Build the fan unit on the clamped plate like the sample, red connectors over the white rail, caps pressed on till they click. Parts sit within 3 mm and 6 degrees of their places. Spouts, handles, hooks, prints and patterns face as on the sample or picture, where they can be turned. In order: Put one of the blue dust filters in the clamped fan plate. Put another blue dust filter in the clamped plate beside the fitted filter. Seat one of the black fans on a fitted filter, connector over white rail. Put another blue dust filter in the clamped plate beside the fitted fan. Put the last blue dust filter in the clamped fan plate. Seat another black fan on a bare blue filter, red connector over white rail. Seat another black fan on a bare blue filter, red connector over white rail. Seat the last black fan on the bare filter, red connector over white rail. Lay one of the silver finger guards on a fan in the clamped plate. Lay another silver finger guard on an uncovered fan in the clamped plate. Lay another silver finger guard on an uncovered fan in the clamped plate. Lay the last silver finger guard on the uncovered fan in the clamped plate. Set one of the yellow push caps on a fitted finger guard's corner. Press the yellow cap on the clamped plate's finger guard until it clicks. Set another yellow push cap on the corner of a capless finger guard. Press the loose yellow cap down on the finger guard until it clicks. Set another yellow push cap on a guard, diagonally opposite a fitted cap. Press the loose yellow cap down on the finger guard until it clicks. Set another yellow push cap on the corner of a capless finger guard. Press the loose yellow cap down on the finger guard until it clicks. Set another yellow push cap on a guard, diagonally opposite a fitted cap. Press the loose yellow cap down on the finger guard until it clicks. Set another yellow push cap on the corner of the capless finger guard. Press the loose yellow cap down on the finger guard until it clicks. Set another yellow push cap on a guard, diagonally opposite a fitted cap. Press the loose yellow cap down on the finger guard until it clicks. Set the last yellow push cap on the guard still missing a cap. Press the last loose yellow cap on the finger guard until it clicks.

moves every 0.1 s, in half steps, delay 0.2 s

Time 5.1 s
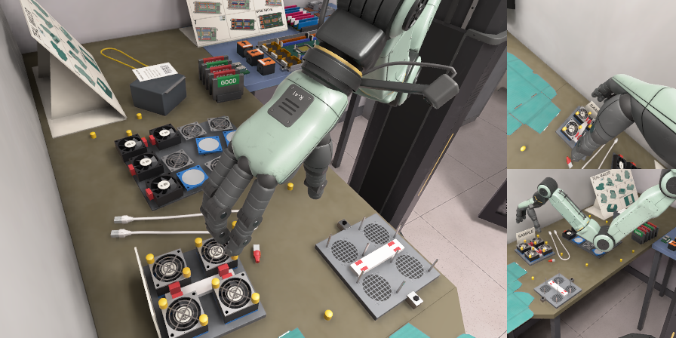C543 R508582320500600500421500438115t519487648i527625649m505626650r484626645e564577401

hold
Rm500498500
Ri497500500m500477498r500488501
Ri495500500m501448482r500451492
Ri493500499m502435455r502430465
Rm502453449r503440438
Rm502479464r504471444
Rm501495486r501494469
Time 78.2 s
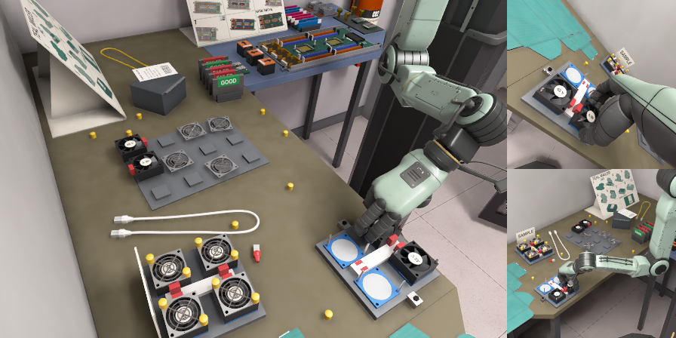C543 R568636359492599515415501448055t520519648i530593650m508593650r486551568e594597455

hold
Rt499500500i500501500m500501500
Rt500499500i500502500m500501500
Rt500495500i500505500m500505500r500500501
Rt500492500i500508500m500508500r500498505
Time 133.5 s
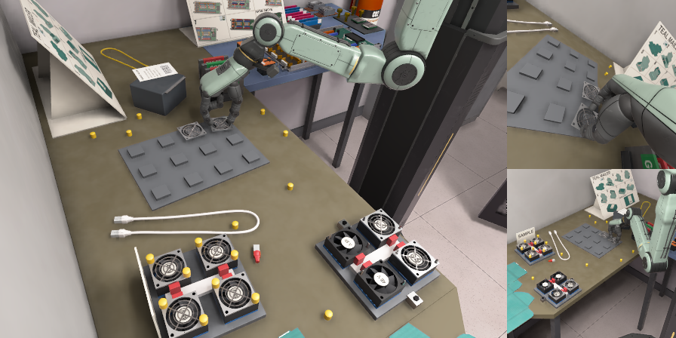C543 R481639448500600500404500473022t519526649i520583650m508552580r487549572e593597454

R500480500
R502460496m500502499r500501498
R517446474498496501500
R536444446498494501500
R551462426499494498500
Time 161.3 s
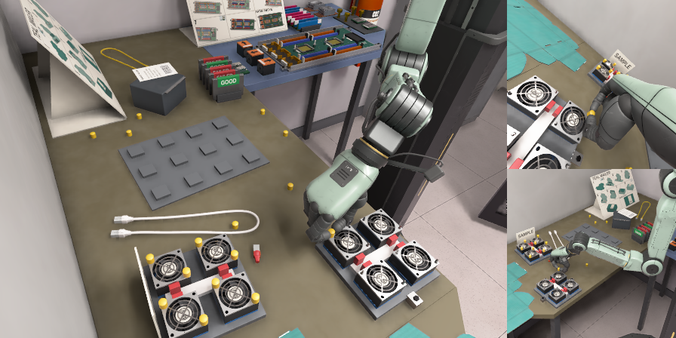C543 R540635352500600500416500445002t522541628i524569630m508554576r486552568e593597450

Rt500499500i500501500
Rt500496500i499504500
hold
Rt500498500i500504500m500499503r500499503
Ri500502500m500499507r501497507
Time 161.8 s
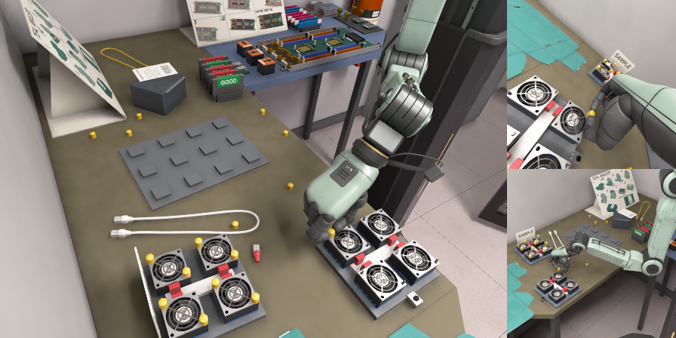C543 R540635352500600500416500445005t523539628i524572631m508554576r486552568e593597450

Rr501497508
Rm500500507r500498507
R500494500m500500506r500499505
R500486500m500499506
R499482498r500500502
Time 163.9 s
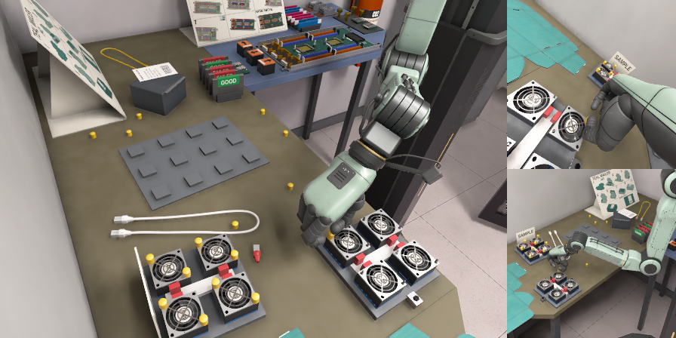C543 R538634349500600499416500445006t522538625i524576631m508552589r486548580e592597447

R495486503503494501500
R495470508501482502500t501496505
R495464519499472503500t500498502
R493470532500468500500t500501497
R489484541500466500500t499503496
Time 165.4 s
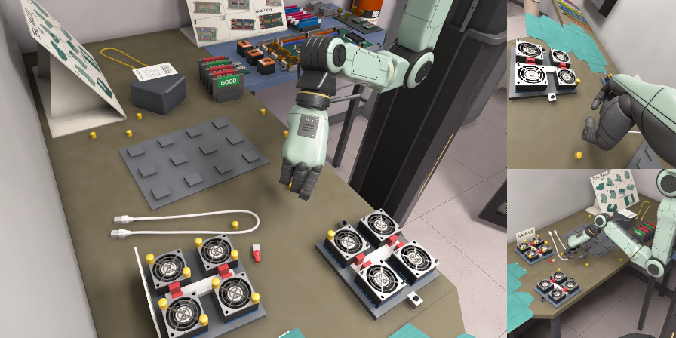C543 R529629377500600500478500402008t523537629i524576631m508552589r486548580e598597457

R486516543503464501500
R487520538503470501500
R488528535502476499500
R493534527502484499500
R495536515
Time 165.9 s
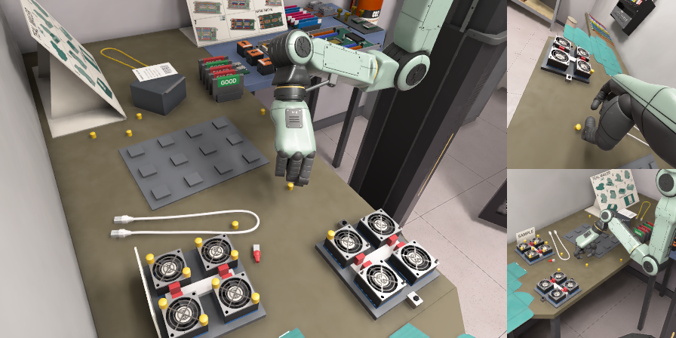C543 R526633389500600499508499400008t523537629i524576631m508552589r486548580e594597454

R498530508
R499514503
hold
hold
R501514497
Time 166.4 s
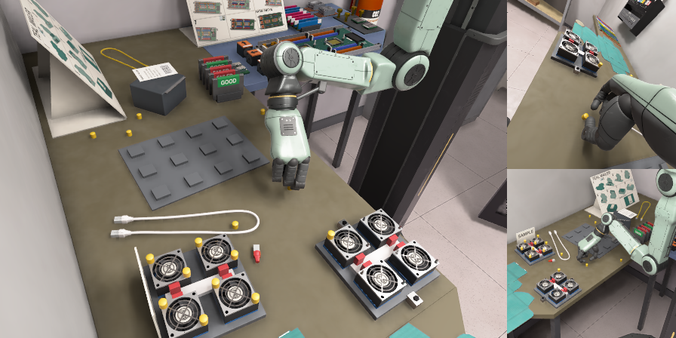C543 R525640393500600500515500401008t523537629i524576631m508552589r486548580e594597454

R502530496
R502532496
R502528499
R500518500
hold
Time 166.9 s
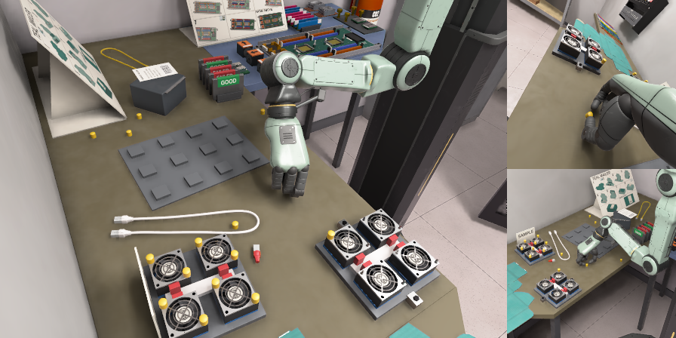C543 R525646392500600500515500401008t523537629i524576631m508552589r486548580e594597454

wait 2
Rt500501500i500498500
Rt500504500i501495500
hold
Ri501495500
Rt500503500i500495500
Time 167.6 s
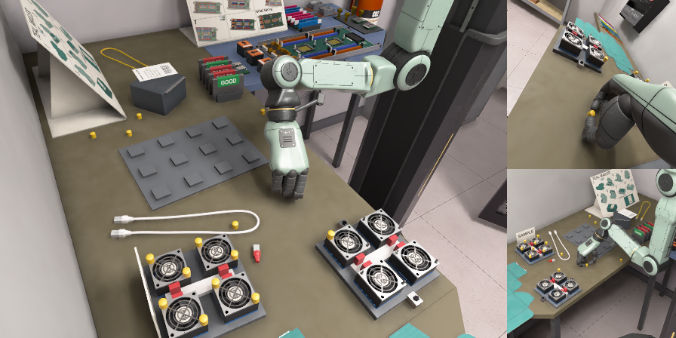C543 R525648392500600500514500401004t523539629i524573631m508552589r486548580e594597454

Rt500498500i499500500
Rt500500499i500499499m500500499r500500499
Rt500503497i500497497m500500496r500500496
Ri501496498
Rt500504498i501496498m500500496r500500496
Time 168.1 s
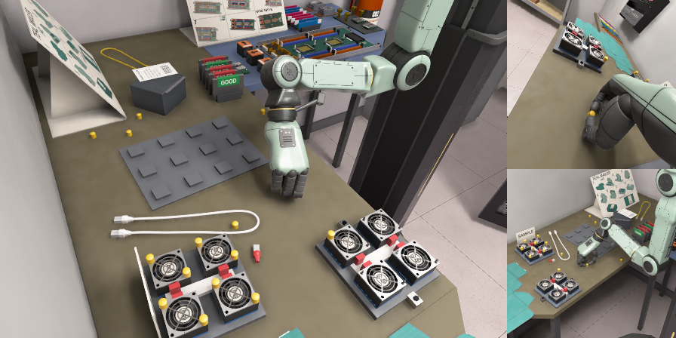C543 R525648392500600500514500401002t522540629i524570631m508552589r486548579e594597454

Rm500500496r500500497
Rm500500496r500500497
R500496500m500500496r500501497
R500482500t501503499i500496499m500500496r500501497
R502462499
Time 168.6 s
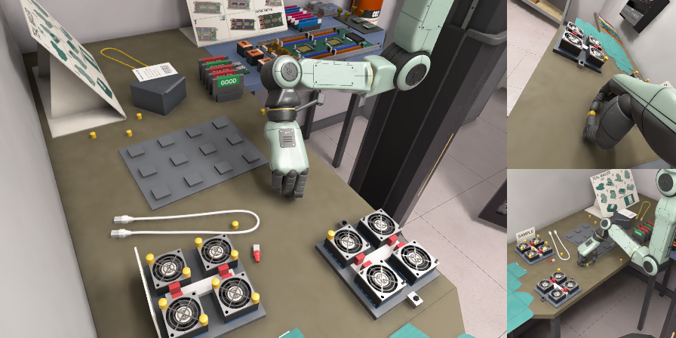C543 R525647392500600500514500401000t522541628i525569630m508552582r486548573e594597454

R513442490500496500500m500500497r500501497
R527428475500492500500
R547440458500490500500m500501498r500501498
R564460444500490500500
R572474437501490497500t500504499m500501499r500502499
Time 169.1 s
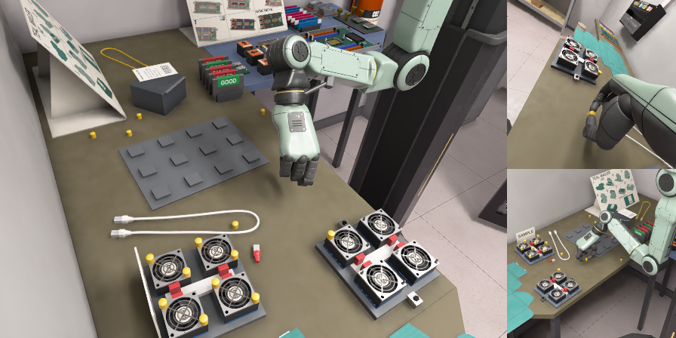C543 R529633389499600500518500402000t522541628i524568630m508552577r486550569e594597454

R574484436499490498500
R574488433499490498500
R574494436499492498500
R565502441497492499500
R553514452497492499500
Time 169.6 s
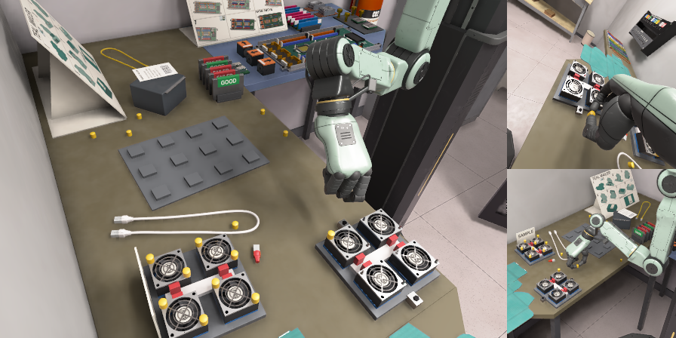C543 R547628373499600501527501404001t522541628i524568631m508554576r486552568e595597455

R532526472
R513532490
R503522498
R500508500499500498500
hold
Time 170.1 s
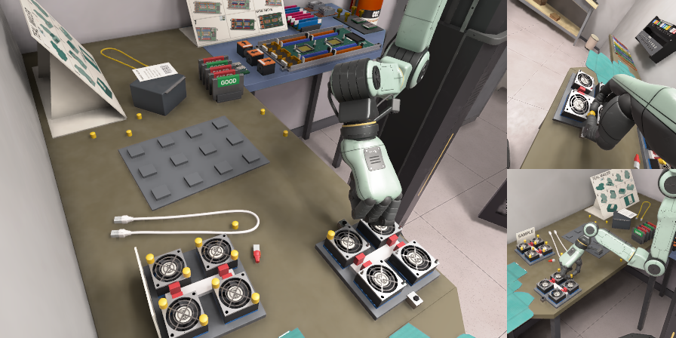C543 R559632362499600501531501405001t522541628i524568631m508554576r486552568e595597455

hold
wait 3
R501502497
R501506495
R499508494
R498506497
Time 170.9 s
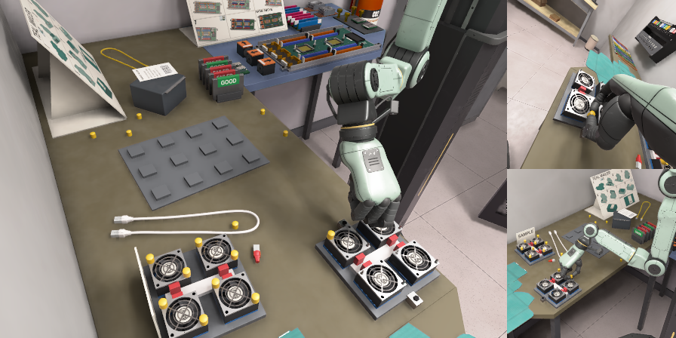C543 R559633362500600500531500405001t522541628i524568631m508554576r486552568e595597455

R499506498
R500506500
hold
hold
hold
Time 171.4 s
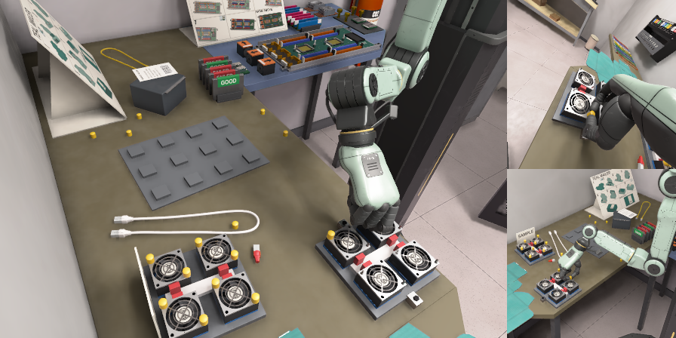C543 R559635361500600500532500405001t522541628i524568631m508554576r486552568e595597455

Rt500502500i500498499
Rt500501500i500499500
Rt500499500i500501500
hold
Rt500499499i500501499
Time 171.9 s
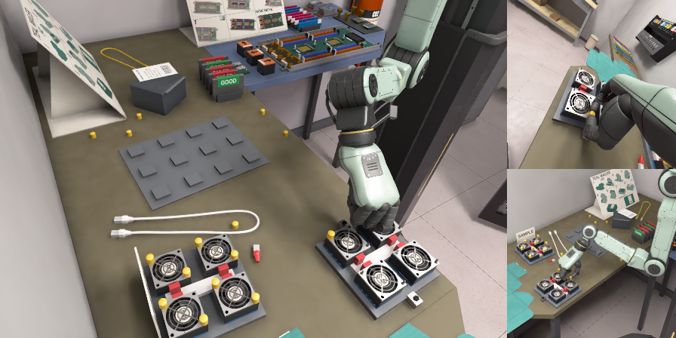C543 R559635361500600500531500405002t522540629i524568631m508554576r486552568e595597455

Rt500499500i500502500
Rt500495500i499505500
Ri499504500
Rt500497500i499504500m500499503r500499503
Rt501501500i500502500m500500507r500498506
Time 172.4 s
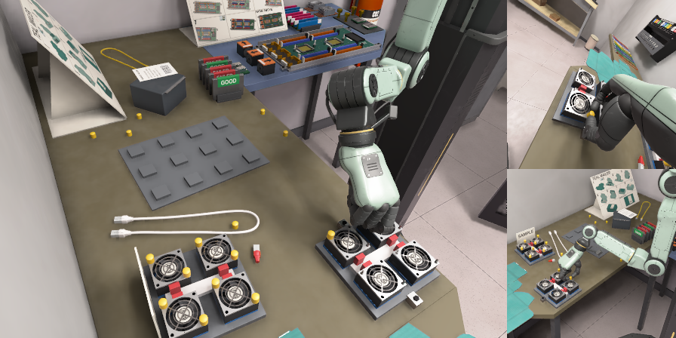C543 R559635361500600500531500405006t522538628i524572631m508554576r486552568e595597455

Rm500500507r500499506
Rm500500507r500499506
R500494500m500499506r500499505
R501484502m500499505r500498505
R502480499m500500503
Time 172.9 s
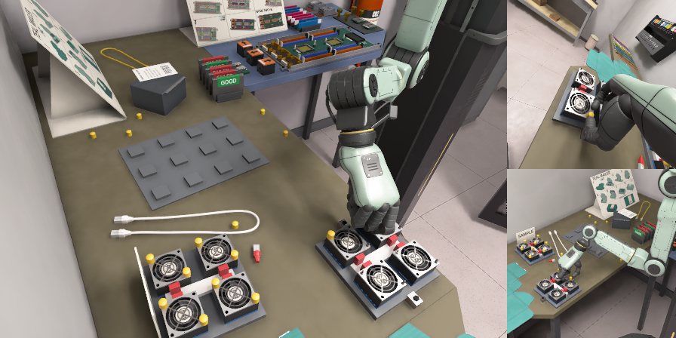C543 R559635361500600500531500405009t523536628i524575631m508553583r486551574e595597455

R502484496m500500502r500499502
R504490491
R506496487
R506506490
R503516494
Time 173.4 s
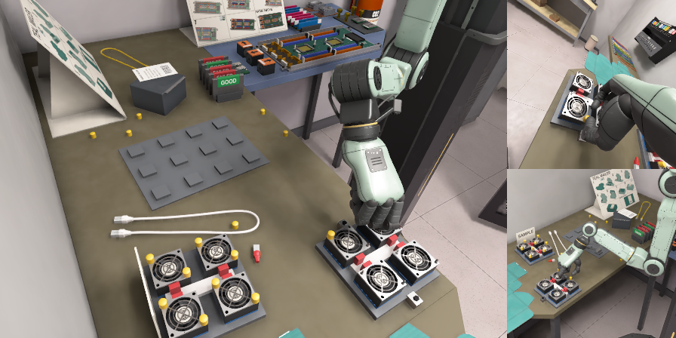C543 R559631360500600500531500405008t523537628i524576631m508552589r486548580e594597454

R501522497
R500522500
R500526500t500500502
R502532499
R502532496t499499505
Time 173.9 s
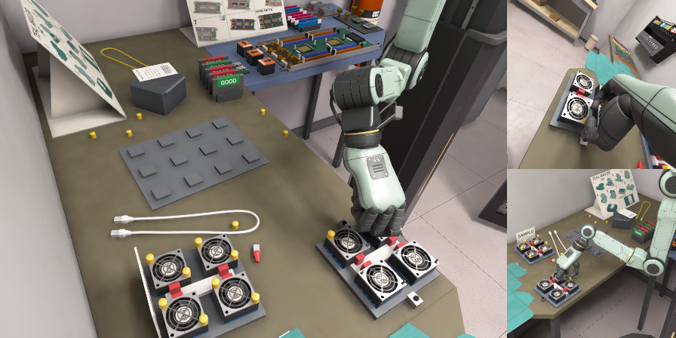C543 R560634359500600500532500405007t523538626i524576631m508552589r486548580e594597454

R502530496t499498506
hold
R501530495t499497508
hold
R501520495t499496509
R501502495t499496509
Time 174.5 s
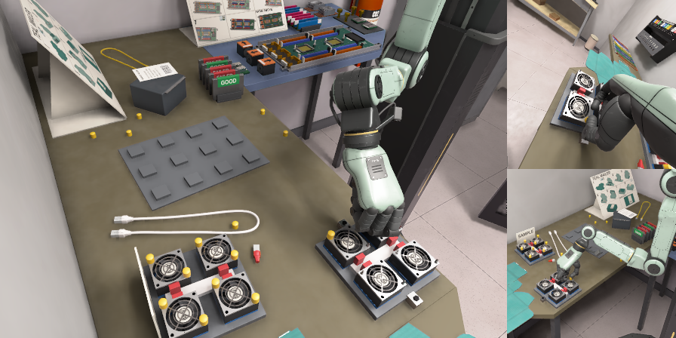C543 R560635359499600500531500405006t522539624i524576631m508552589r486548580e594597454

R498484497499506498500t499496508
R490472499499520498500
R480468502500530500500t500498501
R471474506500534500500t501502497
R464484505498536501500t501502496
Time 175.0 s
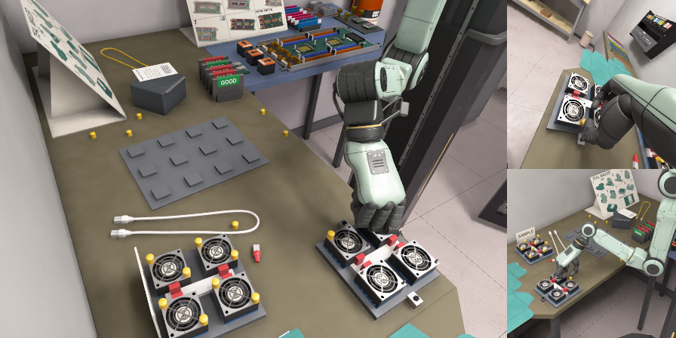C543 R559630358500600500522500402010t521535634i524576631m508552589r486548580e594597454

R457492502498536501500t501502496
R453496502500536500500t500501498
R449498504500536500500
R449500504501536502500
R450502506501536502500
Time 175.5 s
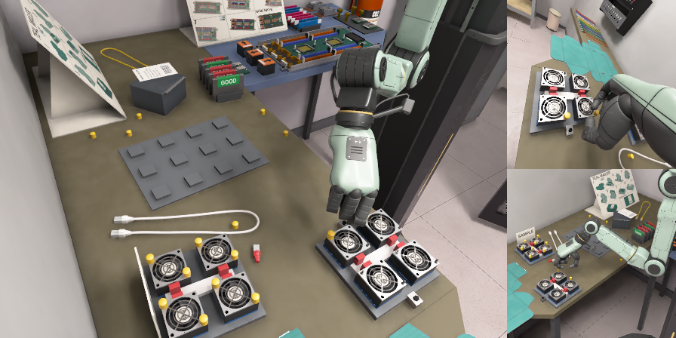C543 R547626360501600500487500401008t522537629i524576631m508552589r486548580e595597455

R449502504501536502500
R449504504501536502500
R451504503501536502500
R451504503499536503500
R449504504499536503500
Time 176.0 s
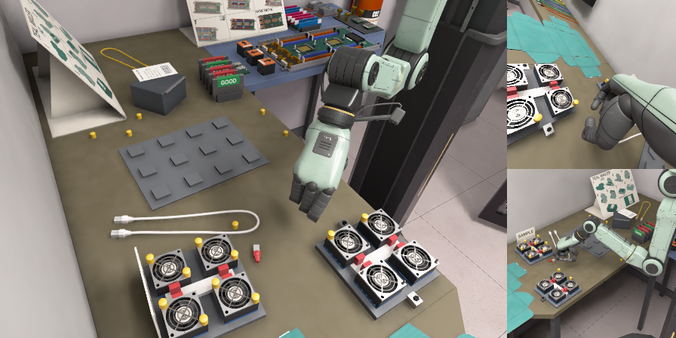C543 R533627361501600500454501411008t522537629i524576631m508552589r486548580e594597453

R449506504500536500500
R451506503500536500500
R451506503501536502500
R449506504501536502500
R449506504501536502500
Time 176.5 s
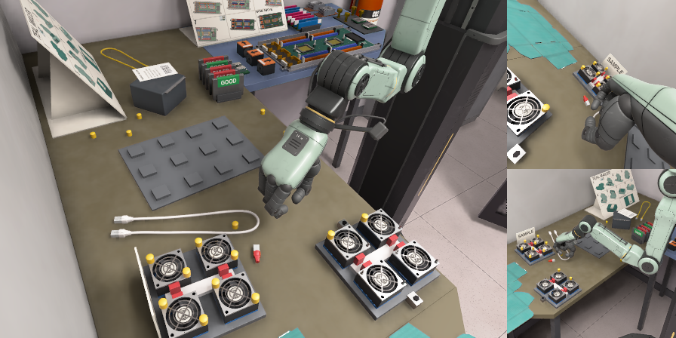C543 R519628362501600500426500433008t522537629i524576631m508552589r486548580e591597450

R452508505501536502500
R454510504501536502500
R455510503501536502500
R458514504501536502500
R461518505500532500500
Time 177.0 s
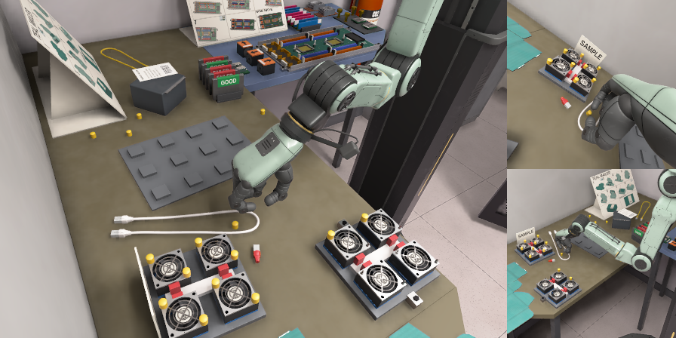C543 R505631363500600500407500463008t522537629i524576631m508552589r486548580e585596443

R464524502500524500500
R473532502501516502500
R484536500
R494530501
R498514501
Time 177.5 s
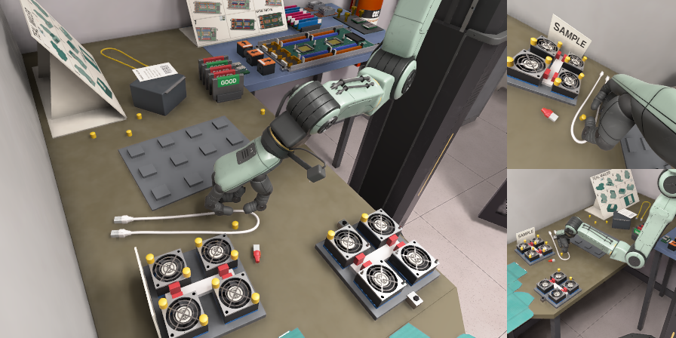C543 R496637364500600500401500486008t522537629i524576631m508552589r486548580e580595438

hold
R500500500
hold
R500508500
R497522499
R497530499
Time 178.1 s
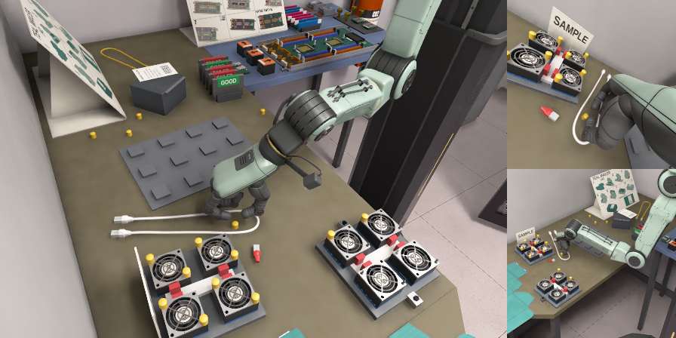C543 R495640364500600500401500485008t522537629i524576631m508552589r486548580e580595438

R499530498
R500524500
hold
R500502500
hold
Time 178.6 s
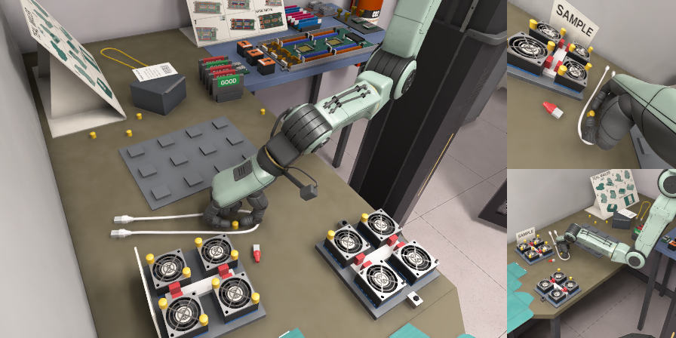C543 R495647364500600500401500485008t522537629i524576631m508552589r486548580e580595438

hold
Rt500502500i500496500
Rt500504500i500495500
Ri501495500
Rt500503500i501495500
Rt500503500i501495500
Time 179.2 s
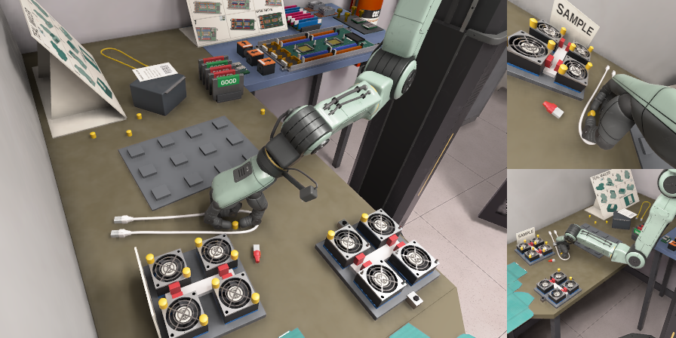C543 R495648364500600500401500485005t522539629i524573631m508552589r486548580e580595438

Rt500499499i500499499
Rt500502498i500498498m500500497r500500497
Rt500503497i500497497m500500496r500500496
Rt501505498i501495498
Rm500500496r500500497
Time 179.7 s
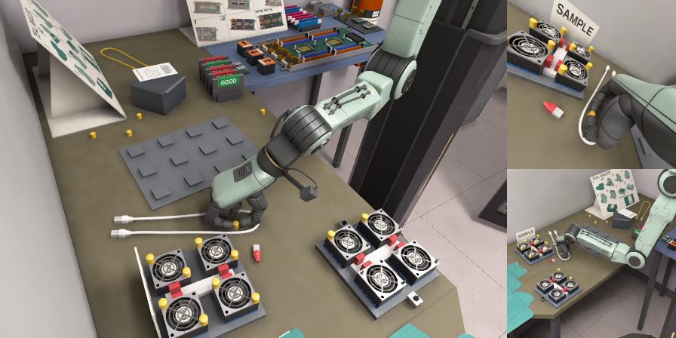C543 R495648364500600500401500485002t522540629i524569630m508552588r486548578e580595438

Rm500500496r500500497
Rm500500496r500500497
R500488500m500500496r500501497
R500468500m500500496r500501497
R512446497
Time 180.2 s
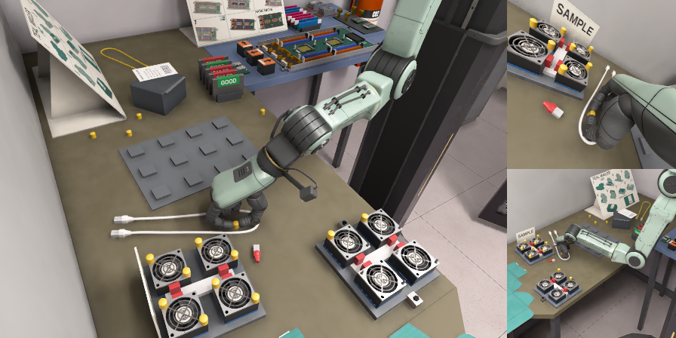C543 R495648364500600500401500485000t522541628i525569630m508552582r486548573e580595438

R534428491m500501497r500501497
R561432485
R586450477
R599470472m500501499r500502498
R605484473
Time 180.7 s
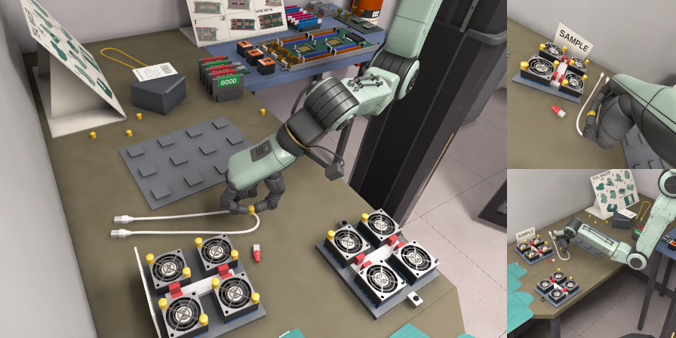C543 R504632362499600500401499485001t522541628i525569630m508553577r486550569e582595438

R607490472
R607492472
R607496472
R607500472
R602504472
